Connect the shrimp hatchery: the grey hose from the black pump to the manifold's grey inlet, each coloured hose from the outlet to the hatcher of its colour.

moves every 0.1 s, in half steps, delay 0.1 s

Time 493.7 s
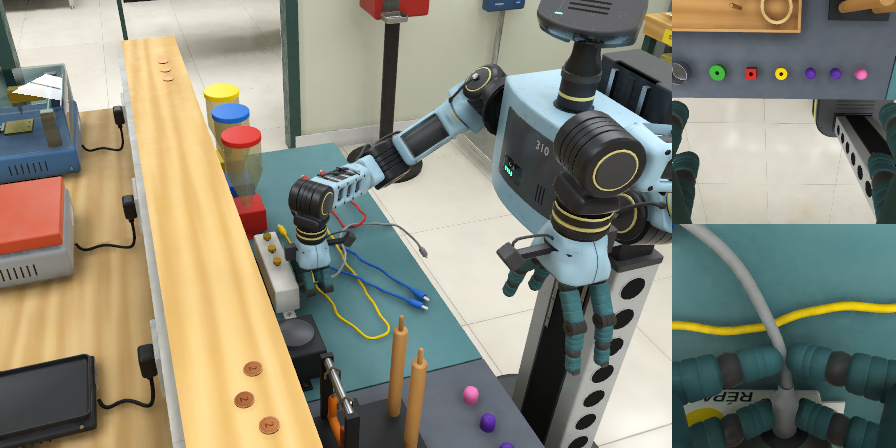C535 R490718506498600498534499406000t519492607i519508608m481512607r481489607e532683569 L566631394500600500468500595112t519566631i519434631m481434631r481566631e640592412

Rt500487503i500510501m500507502r500492502
R506502505t500481505i500519504m500515505r500484505
R506502505t500480505i500521504m500517505r500483505
Rt500489502i500514503
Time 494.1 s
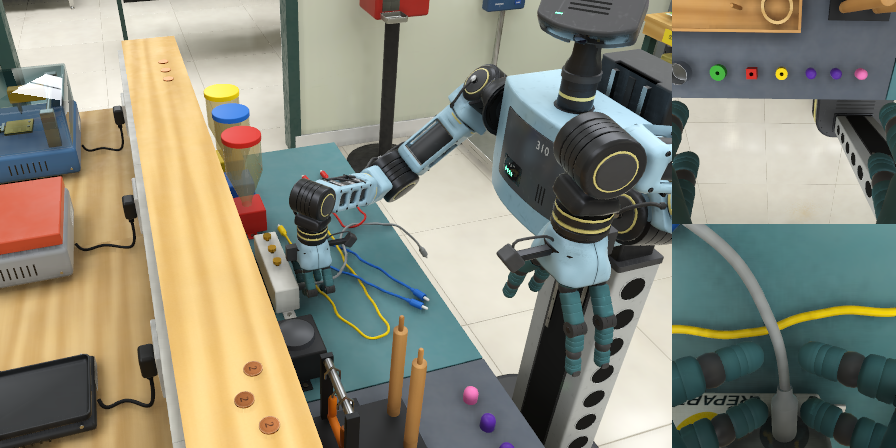C535 R491719507498600499534500406031t519475612i519522611m481523611r481477611e535686567 L566632394500600500468500595112t519566631i519434631m481434631r481566631e640591412

Rt500497500i500505501m500505501r500495501
hold
hold
hold
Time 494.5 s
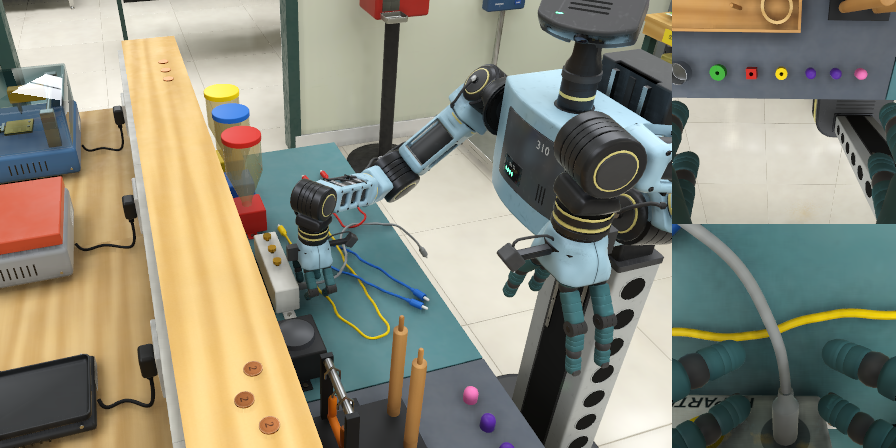C535 R491719507498600499534500406039t519473612i519528612m481528612r481472612e535686567 L566632394500600500468500595112t519566631i519434631m481434631r481566631e640591412

R502490503e492492503
R506472505e484484509
R514452512499504498500e476476522
R524434527496510495500e474472539
R539434551492524489500e480476568
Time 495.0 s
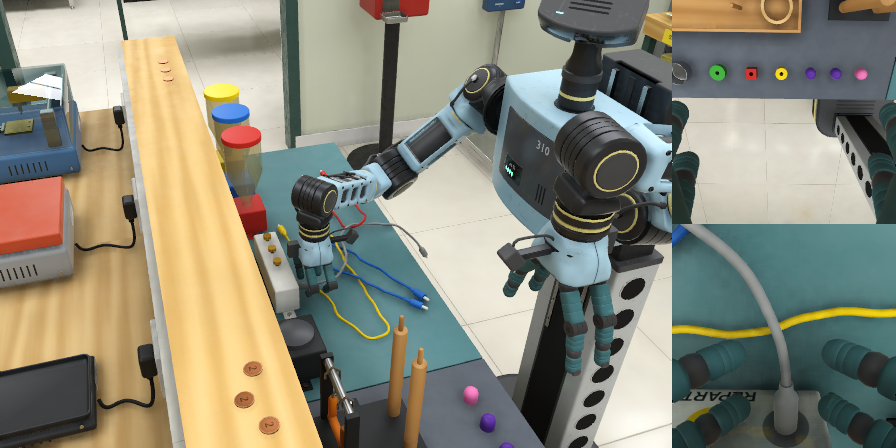C535 R492714507498600499533500406039t519473612i519528612m481528612r481472612e532683570 L566632394500600500468500595112t519566631i519434631m481434631r481566631e640591412

R557450582483548480500e496482611
R571468609476570470500e516480656
R584482630471584464500e541466693
R589486640470590458500e569448712
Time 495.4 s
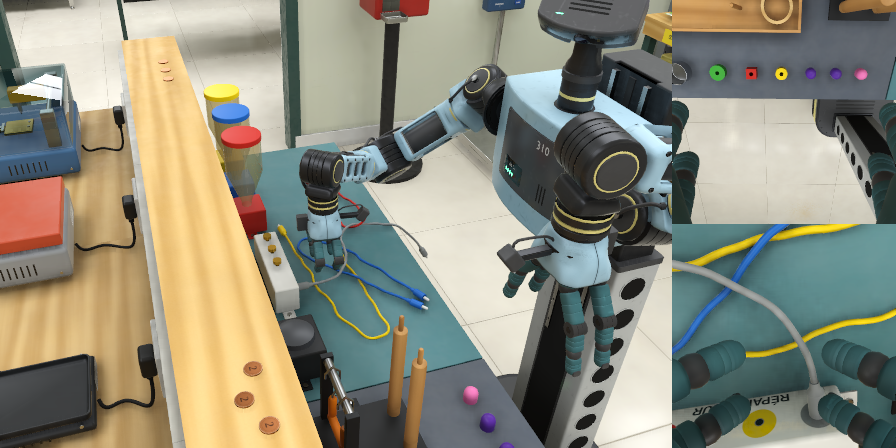C535 R500707519505599489508489401039t519473612i519527612m481528612r481472612e533680591 L566632394500600500468500595112t519566631i519434631m481434631r481566631e639592412

R593490645468594456500e603432714
R586490633470588458500
R571492609475574466500
R558492584481558474500
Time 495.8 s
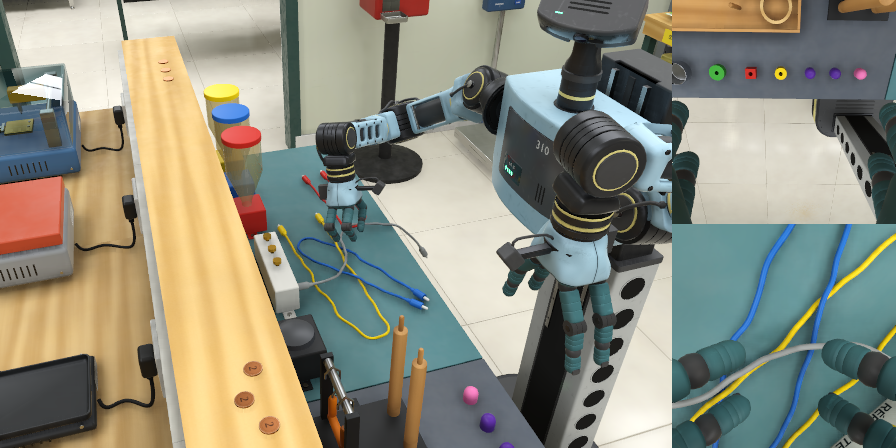C535 R513706540515593467458476412039t519473612i519527612m481528612r481472612e550669622 L566631394500600500468500595112t519566631i519434631m481434631r481566631e639591411

R547494565485546476500e584410585
R544496557486542478500e587452556
R553496573484544467500e623520530
R570500600480550452500e659564508
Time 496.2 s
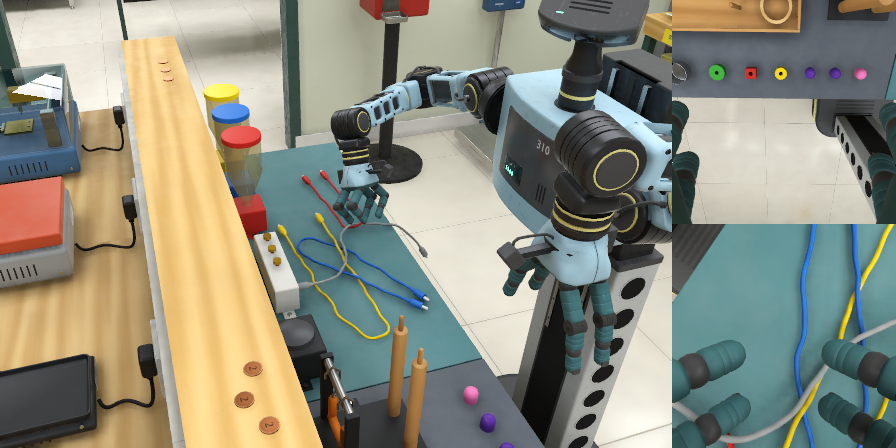C535 R521705551517587453431476431039t519473612i519527612m481528612r481472612e564660633 L566632394500600500468500595112t519566631i519434631m481434631r481566631e639591411

R587502627477556438500
R599508641476560429500
R605512642474560423500
R607516635473560421500
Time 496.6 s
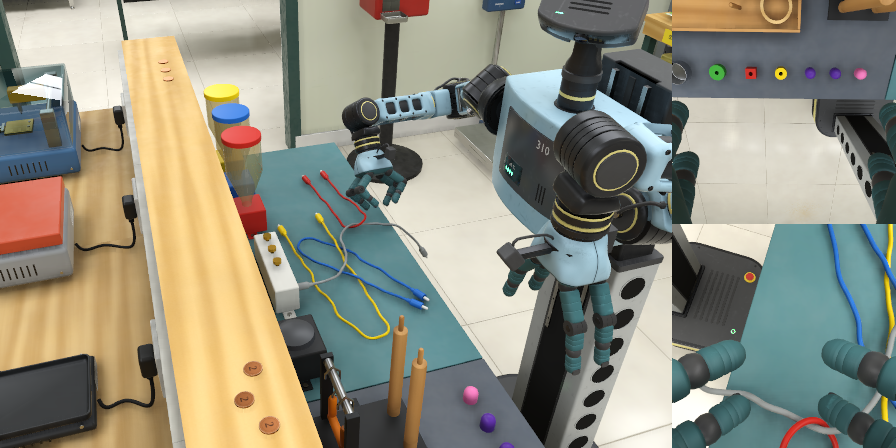C535 R533705567526574438411492455039t519473612i519527612m481528612r481472612e592671631 L566631394500600500468500595112t519566631i519434631m481434631r481566631e639592411

R601530619469562423500
R594550603467566430500
R584584575466574446500
R574616548467584465500
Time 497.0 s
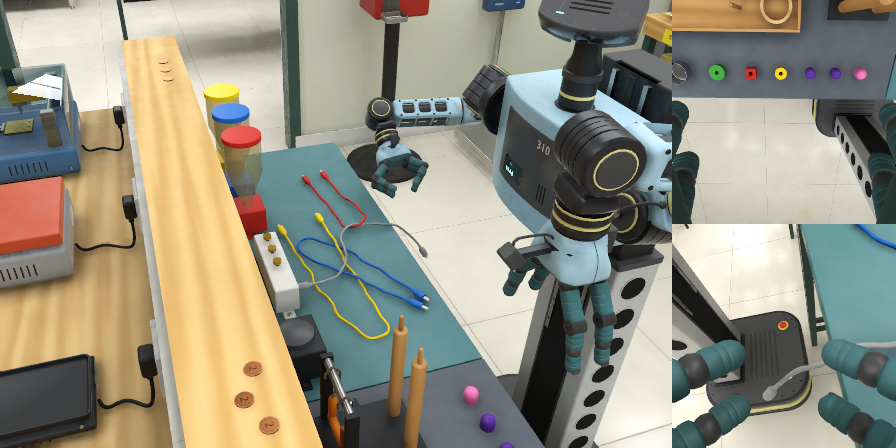C535 R547709585525551418404524486039t519473612i519527612m481528612r481472612e611672624 L566631394500600500468500595112t519566631i519434631m481434631r481566631e639591411

R561632523472584481500
R550634504479580491500
R536614496484564495500
R527592493489550495500
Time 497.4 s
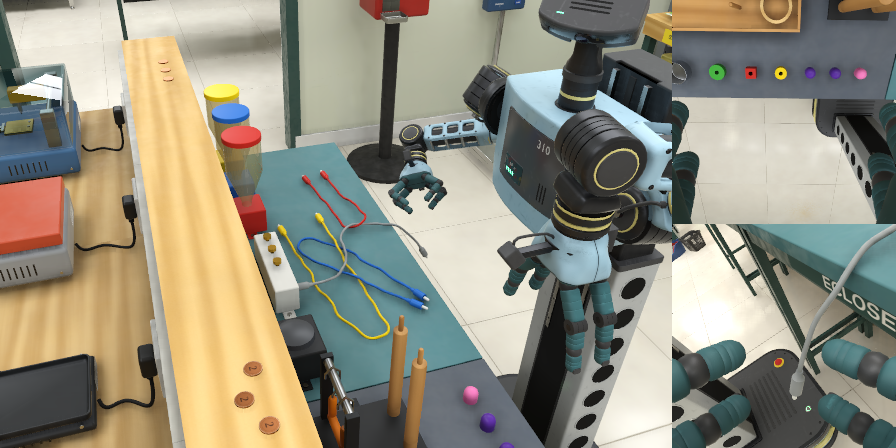C535 R555728590491536407409536522039t519473612i519527612m481528612r481472612e624677610 L567631394500600500468500595112t519566631i519434631m481434631r481566631e639591412

R516560495493532497500
hold
hold
hold
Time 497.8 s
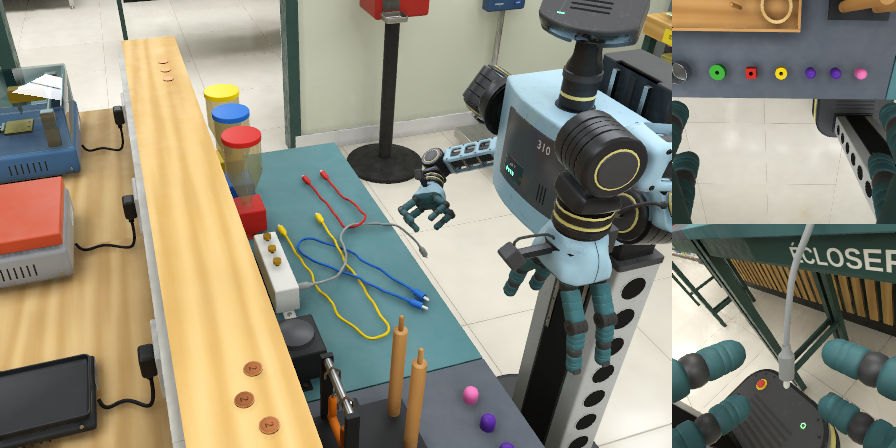C535 R558737589475532409415538537039t519473612i519527612m481528612r481472612e626680604 L567631394500600500468500595112t519566631i519434631m481434631r481566631e639591412

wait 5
R498500501
hold
hold
hold
R495508484t500503497i500498497m500497497r500503497
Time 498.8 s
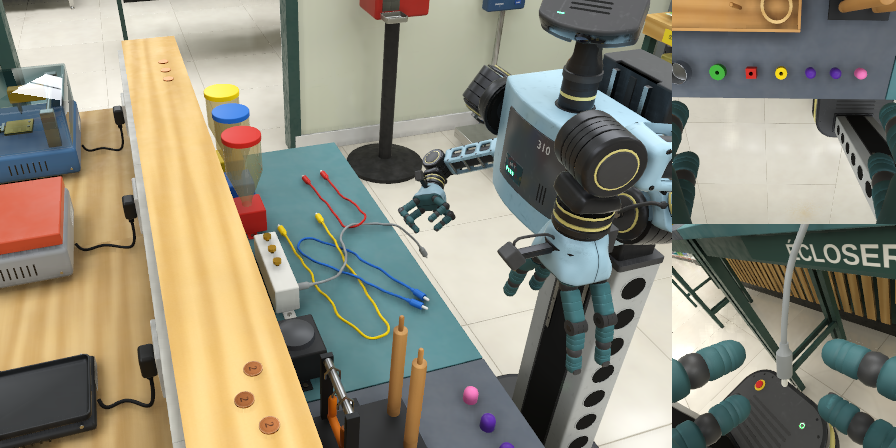C535 R558737589475532409415538537039t519473612i519527612m481528612r481472612e626680604 L567631394500600500468500595112t519566631i519434631m481434631r481566631e639591412

R491518464500498500500
R489528447500496500500t500503498i500497498
R487532438t500504500i500496499m500496499r500504499
R487530438500496500500t500502499i500497499m500497499r500503499
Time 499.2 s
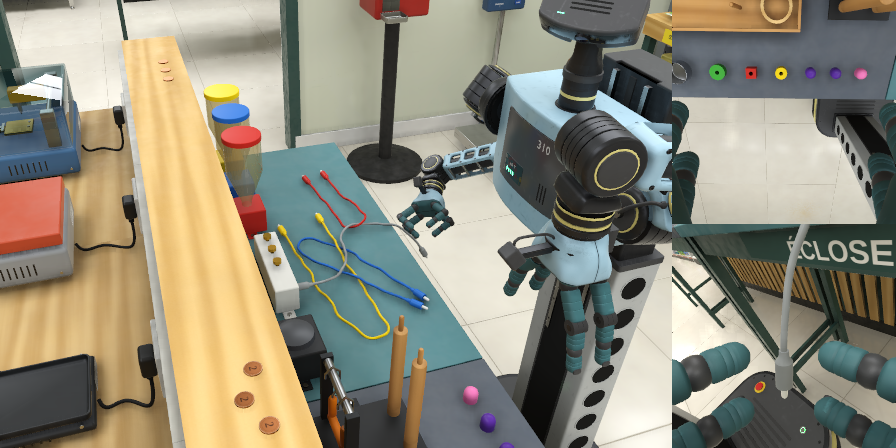C535 R556741582476532408415538536032t519476609i519524610m481525609r481475609e626682602 L567631394500600500468500595112t519566631i519434631m481434631r481566631e639591412

R489526444t500508496i500488494m500488494r500512494
R490518458t500503498i500495497m500495497r500505497
R493512470t500508496i500488493m500488493r500512493
R495506484t500497502i500504503m500504503r500496503
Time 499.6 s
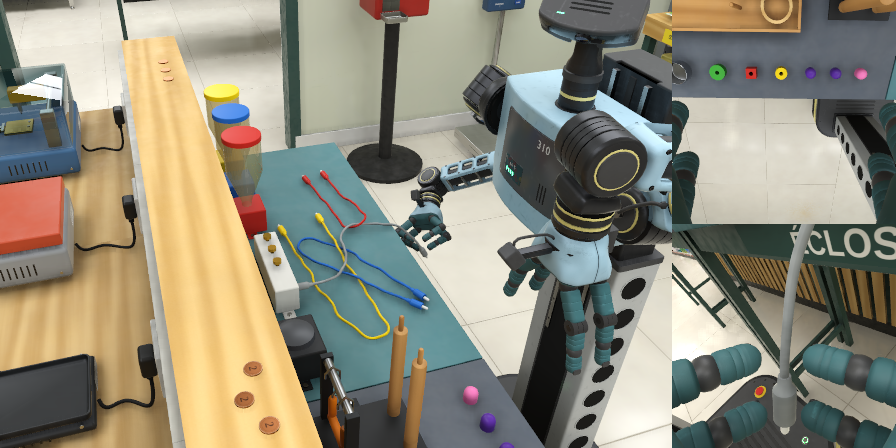C535 R554744574477532408414538535015t519483607i519514605m481514605r481485605e625684600 L567631394500600500468500595112t519566631i519434631m481434631r481566631e639591412

hold
hold
hold
hold
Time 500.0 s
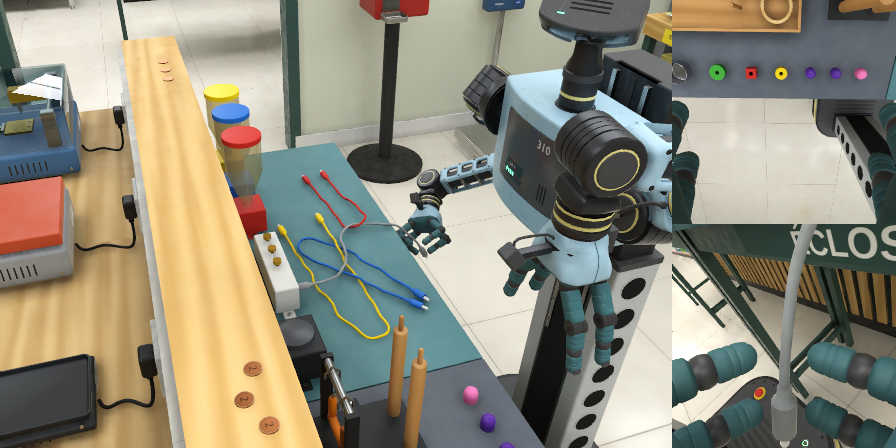C535 R554744574477532408414538535026t519478609i519521609m481521609r481479609e625684599 L567631394500600500468500595112t519566631i519434631m481434631r481566631e639591412

hold
Rt500505500i500495500m500495500r500505500
hold
Rt500505500i500495500m500495500r500505500
Rt500505500i500495500m500495500r500505500
Rt500505500i500495500m500495500r500505500
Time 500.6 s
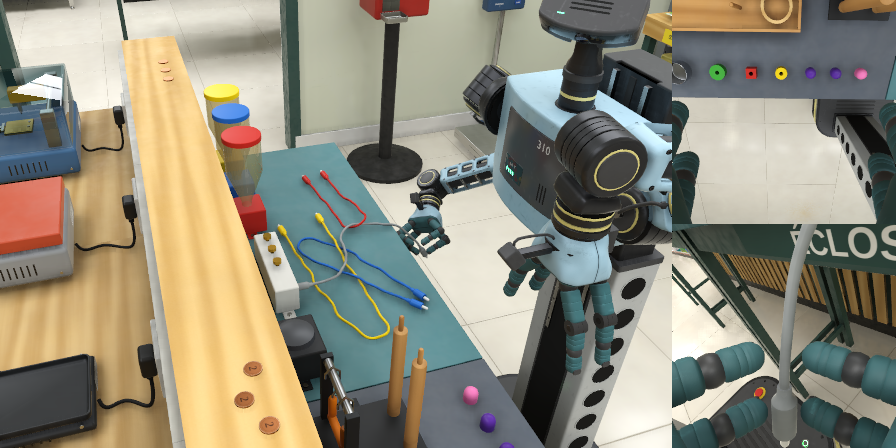C535 R554744574477532408414538535016t519484609i519516609m481516609r481484609e625684599 L567631394500600500468500595112t519566631i519434631m481434631r481566631e639591412

Rt500505500i500495500m500495500r500505500
Rt500505500i500495500m500501500r500500499
Rt500505500i500495500m500501499r500499499
Rt500505500i500495500
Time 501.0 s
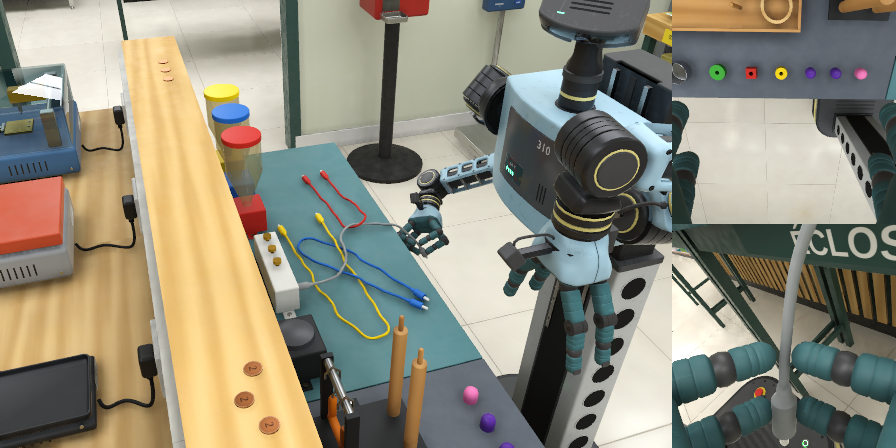C535 R554744574477532408414538535004t519490609i519511609m481515610r481486610e625684599 L567631394500600500468500595112t519566631i519434631m481434631r481566631e639591412

Rt500505500i500495500
Rt500504497i500495496m500495497r500505497
Rt500510490i500484486m500484489r500516489
Rt500515484i500477476m500478480r500522480
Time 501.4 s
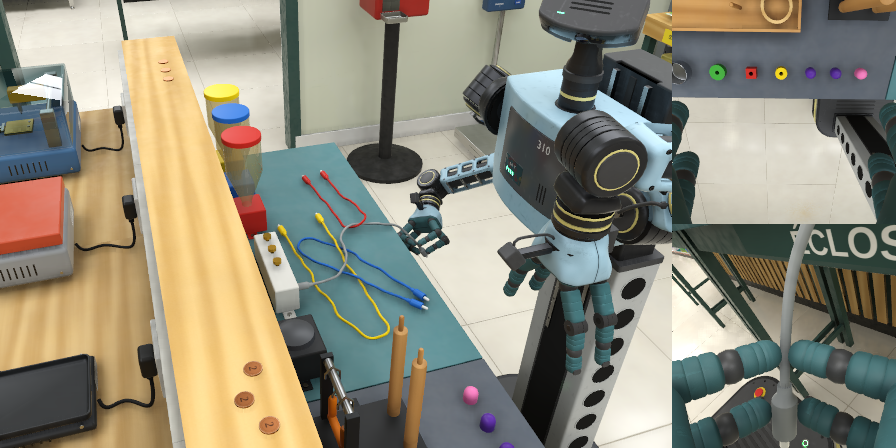C535 R554744574477532408414538535002t519492610i519509610m481513608r481487608e625684599 L567631394500600500468500595112t519566631i519434631m481434631r481566631e639591412

Rt500517483i500476474m500477478r500522478
R500494500502496499500t500516484
R501480502504490499500r500521479
R502458503510478500500
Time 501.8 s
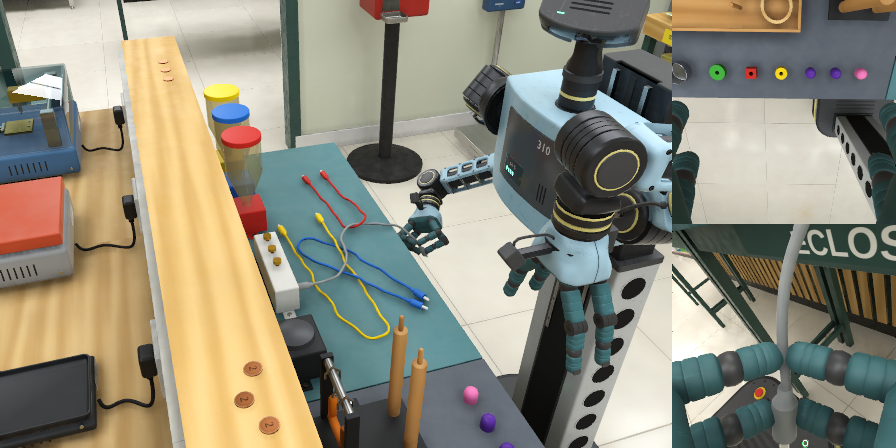C535 R554744574478532408414538534000t519492609i519508609m481512608r481488607e625684600 L567631394500600500468500595112t519566631i519434631m481434631r481566631e639591412

R502434506516464501500t500516485
R500408507522448499500
R496382505529430499500
R486370495535420507500
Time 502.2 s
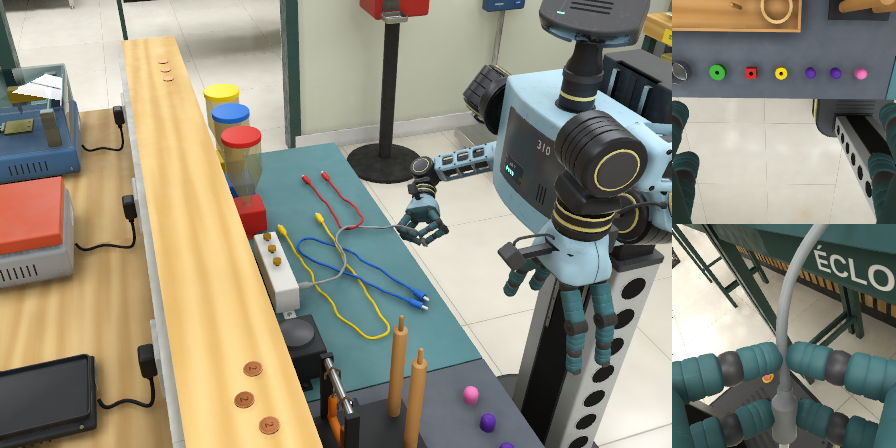C535 R555734574496541409409536520000t519492609i519509609m481512608r481488607e623679609 L567631394500600500468500595112t519566631i519434631m481434631r481566631e639591412

R472372478536414523500
R454388457538414542500
R436406438534416561500
R421424424531418574500
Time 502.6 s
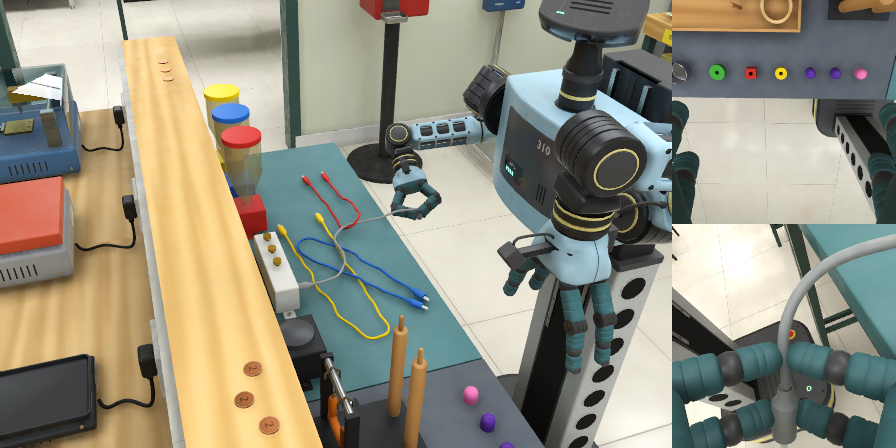C535 R550714570529563428404520479000t519492609i519509609m481512608r481488607e609675623 L566631394500600500468500595112t519566631i519434631m481434631r481566631e639591412

R412434413527420579500
R409444398527422582500
R411454380526422584500
R423466376524426574500
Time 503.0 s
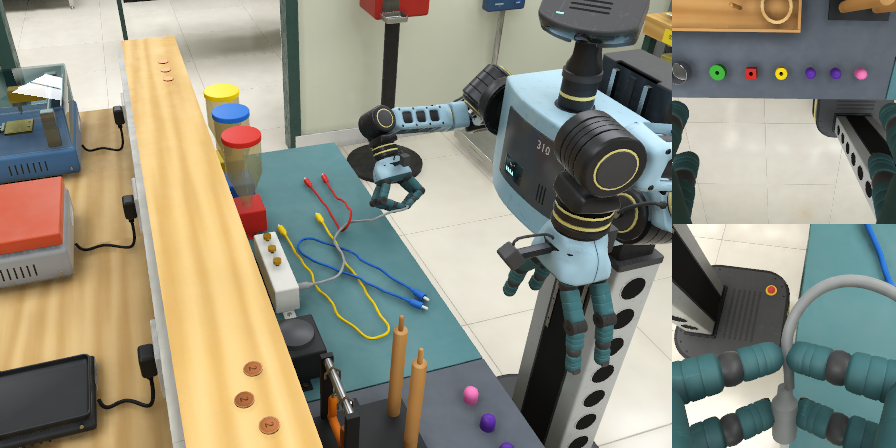C535 R538706558526582448417492445000t519492608i519509609m481512608r481488607e581673630 L566631394500600500468500595112t519566631i519434631m481434631r481566631e639591412

R442480389518438556500e309446482
R458488407514450537500e357510438
R467494413512456526500
R473498391514452522500
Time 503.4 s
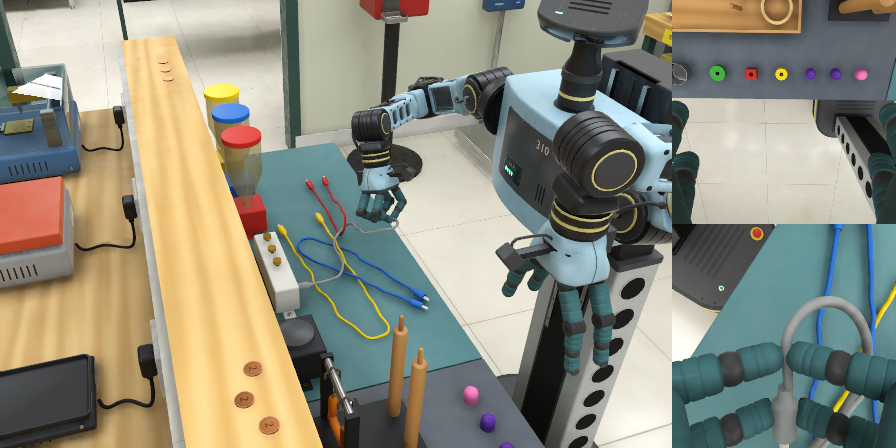C535 R528704541515592465445478420000t519492608i519509609m481512608r481488607e554670624 L566632394500600500468500595112t519566631i519434631m481434631r481566631e639591412

R475504360516444523500e375564337
R478508336518438522500e365532316
R480512322519436523500e371494312
R483514320519436523500e387466310
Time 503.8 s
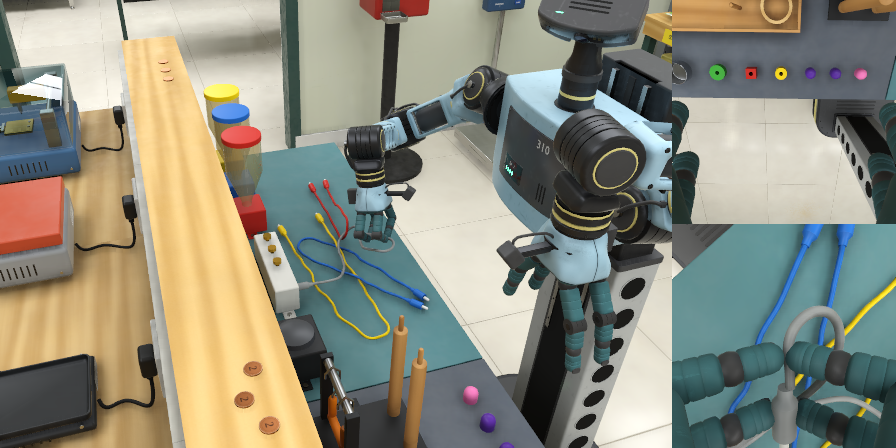C535 R524705521514596477472481406000t519492608i519509609m481512608r481488607e535678598 L566631394500600500468500595112t519566631i519434631m481434631r481566631e639591412

R484516321519438523500e411448308
R482518325519436523500e440446304
R481520326519436523500e468444301
R476528344515444521500
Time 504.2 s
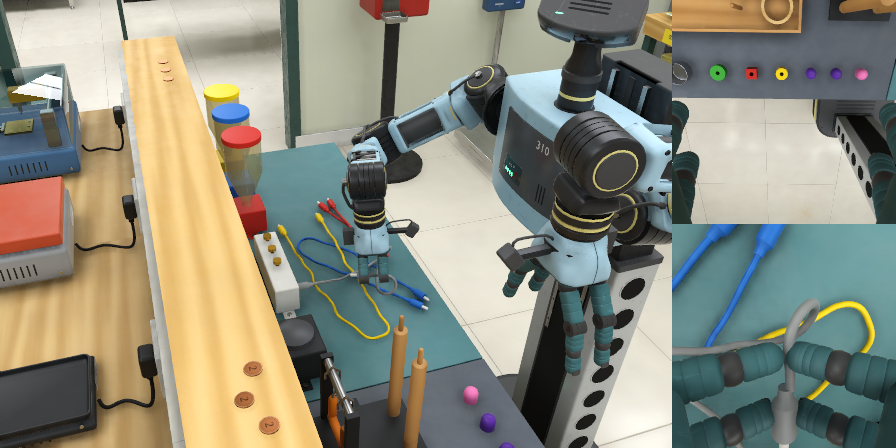C535 R521708493508599492507491401000t519492608i519509609m481512608r481488607e523670568 L566632394500600500468500595112t519566631i519434631m481434631r481566631e640591412

R471540371512456516500
R469550409505472511500
R467552445
R476542473
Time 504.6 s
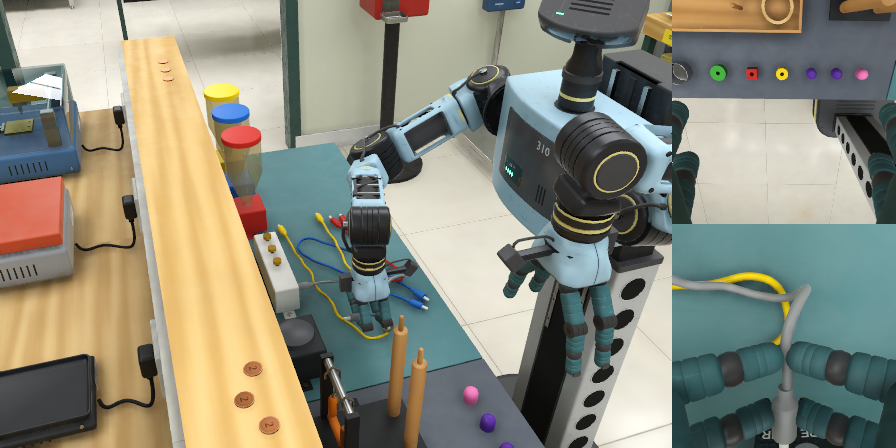C535 R516714474501600501531501405000t519492608i519509609m481512608r481488607e525666548 L566632394500600500468500595112t519566631i519434631m481434631r481566631e640591412

R485526489
hold
R500506500
hold
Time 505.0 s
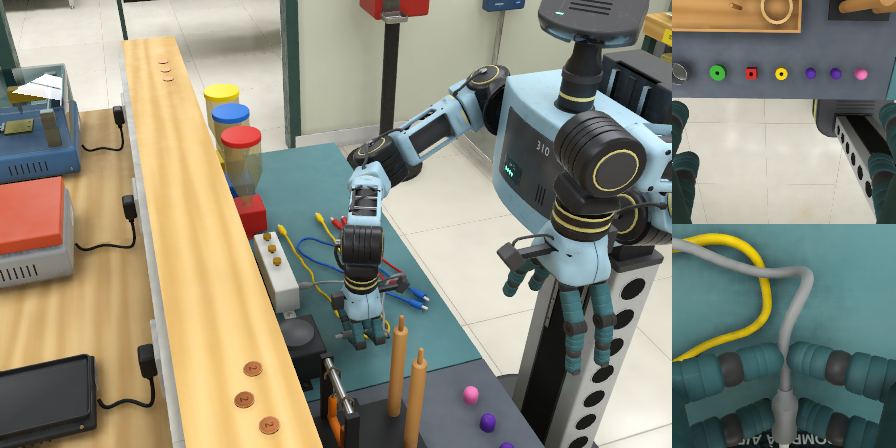C535 R514718471500600500532500405000t519492608i519509609m481512608r481488607e526666547 L566631394500600500468500595112t519566631i519434631m481434631r481566631e640591412

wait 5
R502498503
hold
hold
hold
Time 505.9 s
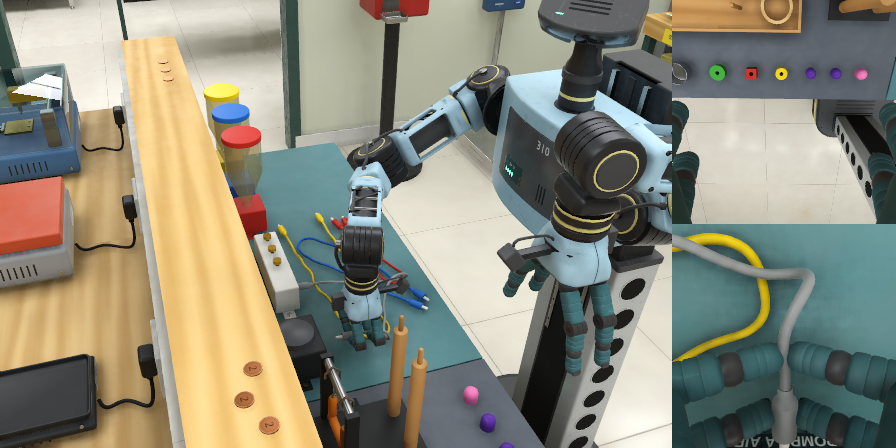C535 R514718471500600500532500405000t519492608i519509609m481512608r481488607e526666547 L566632394500600500468500595112t519566631i519434631m481434631r481566631e639592412

R485502496502498496500
R469502491504496492500
R462502488
R463500490
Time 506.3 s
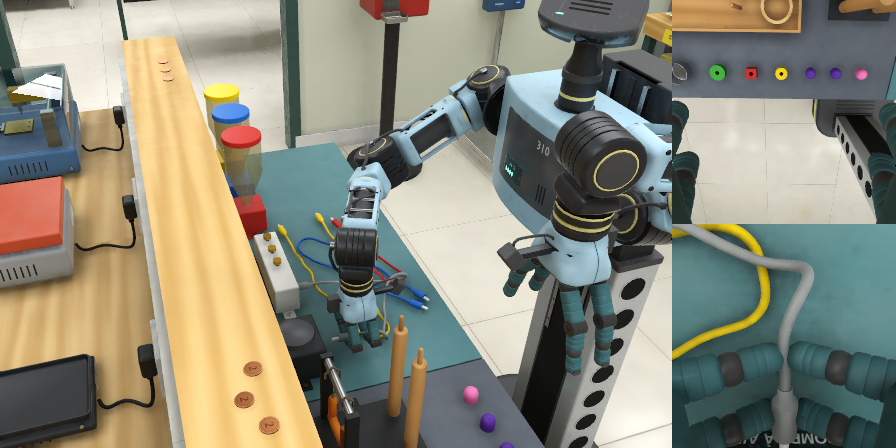C535 R511719470504600502533500406000t519492608i519509610m481512608r481488607e527665544 L566631394500600500468500595112t519566631i519434631m481434631r481566631e639591412

R470500492
R474498494
R475498496
R475498493
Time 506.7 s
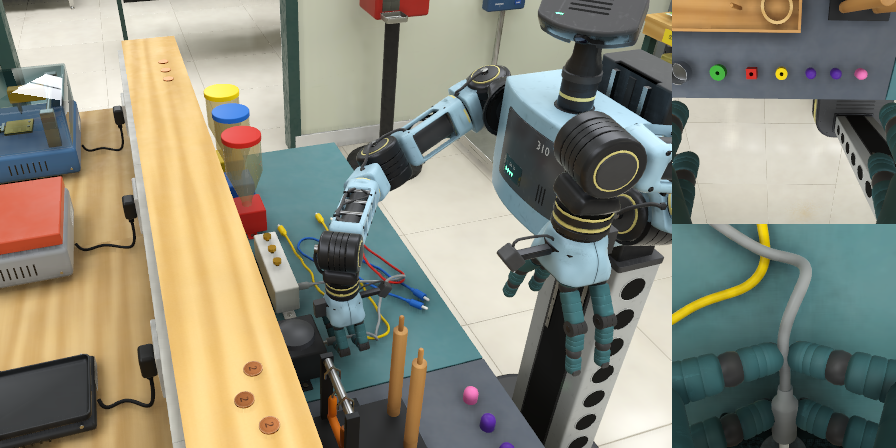C535 R506719469504600502533500406000t519492608i519509610m481512608r481488607e527663541 L566631394500600500468500595112t519566631i519434631m481434631r481566631e640591412

R475498493
R473500493
R471500494
R468500493
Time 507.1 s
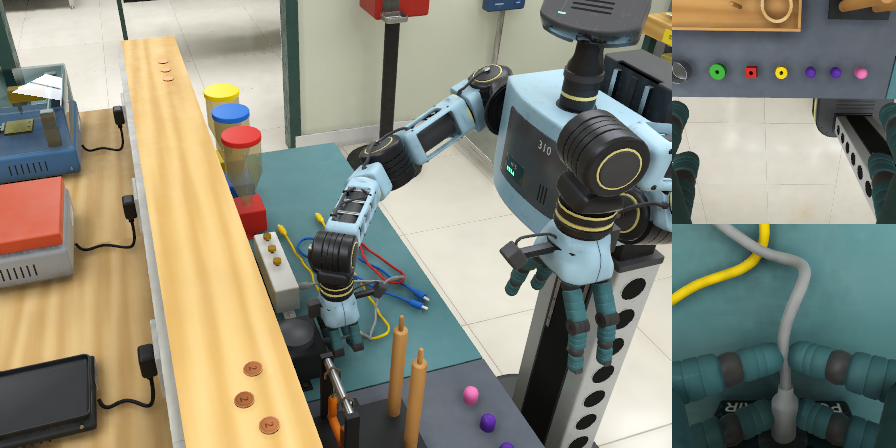C535 R503718468504600502533500406000t519492608i519509610m481512608r481488607e528661538 L567631394500600500468500595112t519566631i519434631m481434631r481566631e639591412

hold
R476500495
hold
hold
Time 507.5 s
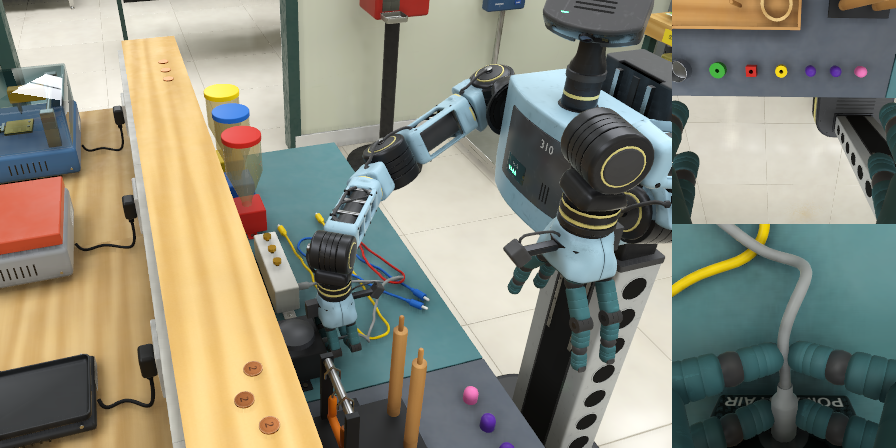C535 R503718468503600501534500406000t519492608i519509610m481512608r481488607e529661537 L568631395500600500468500595112t519566631i519434631m481434631r481566631e639591412

hold
hold
R490500500
R500500503
R505500504
